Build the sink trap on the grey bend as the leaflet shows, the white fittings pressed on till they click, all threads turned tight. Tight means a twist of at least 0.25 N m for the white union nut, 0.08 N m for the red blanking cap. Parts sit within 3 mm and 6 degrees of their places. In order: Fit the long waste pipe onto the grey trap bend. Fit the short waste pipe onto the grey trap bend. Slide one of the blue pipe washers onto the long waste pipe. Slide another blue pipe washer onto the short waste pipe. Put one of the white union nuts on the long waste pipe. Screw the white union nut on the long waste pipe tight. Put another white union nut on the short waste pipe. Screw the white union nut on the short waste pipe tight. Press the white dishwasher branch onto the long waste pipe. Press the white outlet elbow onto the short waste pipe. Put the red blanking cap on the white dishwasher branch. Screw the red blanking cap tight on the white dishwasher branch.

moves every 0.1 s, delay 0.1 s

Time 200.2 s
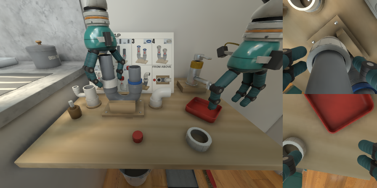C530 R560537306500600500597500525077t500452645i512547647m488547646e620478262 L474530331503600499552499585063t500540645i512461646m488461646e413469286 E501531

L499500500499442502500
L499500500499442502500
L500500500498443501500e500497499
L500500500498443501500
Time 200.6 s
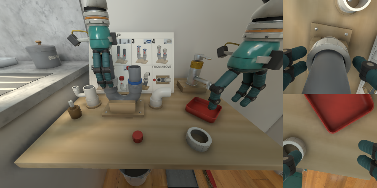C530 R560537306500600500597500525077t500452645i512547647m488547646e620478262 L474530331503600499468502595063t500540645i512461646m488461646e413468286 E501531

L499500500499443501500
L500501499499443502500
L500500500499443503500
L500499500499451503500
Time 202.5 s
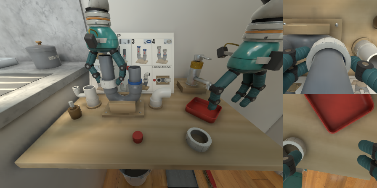C530 R560537306500600500597500524077t500452645i512547647m488547646e620478262 L473530331500600500401500516050t500533645i512466646m488467646e414468286 E501531

L500500500500552499500
L500500500499557499500i500516497
L500500500499559499500
L500499500500559499500
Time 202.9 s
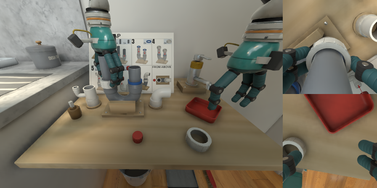C530 R560537306500600500597500525077t500452645i512547647m488547646e620478262 L473531331500600499441500581050t500533645i512466646m488467646e414468287 E501531

L500499500500558499500
L500500500499558499500
L500500500499559499500
L499499500500559499500
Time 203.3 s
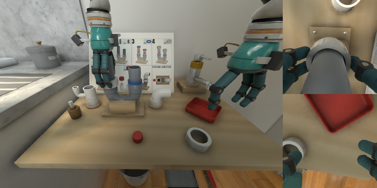C530 R560537306500600500597500525077t500452645i512547647m488547646e620478262 L474531331500600499526501597050t500533645i512466646m488467646e415468287 E501531

L499499500500559499500
L499500500499558499500
L499500500499558499500
L499499500499559499500
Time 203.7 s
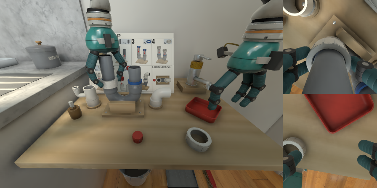C530 R560537306500600500597500525077t500452645i512547647m488547646e620478262 L474531331500600500591500541050t500533645i512466646m488467646e414468287 E501531

L499499501500559499500
L499500501500558499500
L499499501500556499500
L500499501500542499500
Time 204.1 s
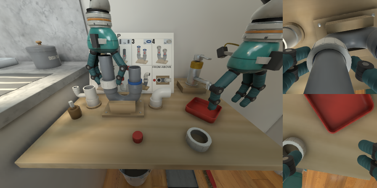C530 R560537306500600500597500524077t500452645i512547647m488547646e620478262 L474531330500600500590500456050t500534645i512467646m488467646e414468287 E501531

L500499501500526499500
L500499501500518500500
L500499501499516500500
L500499501499515499500
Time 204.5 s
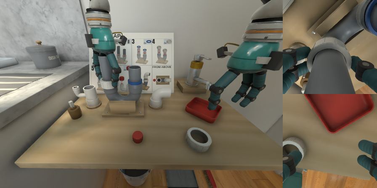C530 R560537306500600500597500525077t500452645i512547647m488547646e620478262 L474531330499600500565500424050t500534645i512467646m488467646e414468287 E501531

L500499501500515499500
L500499501500516499500
L500500501500516500500
L500500501500516500500
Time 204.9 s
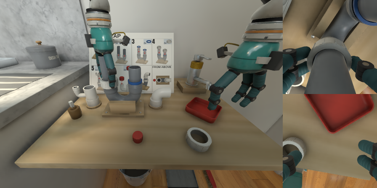C530 R560537306500600500597500525077t500452645i512547647m488547646e620478262 L474531330500600500545500411050t500534645i512467646m488468646e414468286 E501531

L501499500499515499500
L500499500499512499500
L500500500500509500500
L500500500500497500500
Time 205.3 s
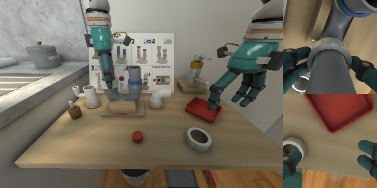C530 R560537306500600500597500524077t500452645i512547647m488547646e620478262 L474531330500600500528500404049t500534645i512467646m488468646e414468286 E501531

hold
hold
hold
hold
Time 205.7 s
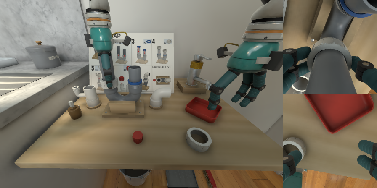C530 R560537306500600500597500524077t500452645i512547647m488547646e620478262 L474531330500600500532500405049t500534645i512467646m488468646e414468286 E501531

R496489498 Lt500489498i500508499m500508499
R491481494 Lt500498500i500501500m500501500
R478494487 Lt500501500i500499500m500499500
R465515479 Lt500502500i500498500m500498500
R461527475 Lt500503500i500497500m500497500
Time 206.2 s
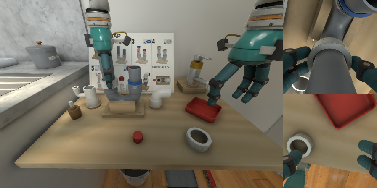C530 R553535301500600500597500525077t500452645i512547647m488547646e616480266 L473531331500600500532500405053t500536645i512466647m488466646e414468286 E501531

R464527477 Lt500506500i500494500m500493500
R476523485 Lt500507500i500493500m500492500
R489518493 Lt500505500m500494500
R497511498
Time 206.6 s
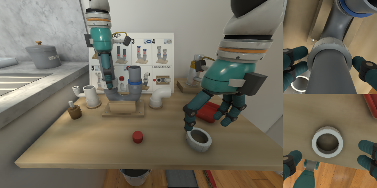C530 R540546294501600500597499525077t500452645i512547647m488547646e610488269 L474531330500600499532499405065t500542645i512460647m488460646e414468286 E501531

L500498500
L500488500
L500475500
L500462500
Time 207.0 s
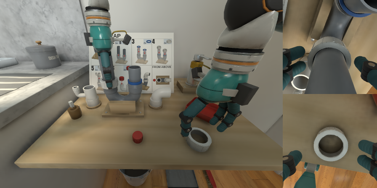C530 R540547293500600500597500524077t500452645i512547647m488547646e609488269 L474527330500600499532500405068t500543645i512458647m488458646e414466286 E501531

L500455500
L500452500501499499500
L497457499502498497500
L485483492504495493500
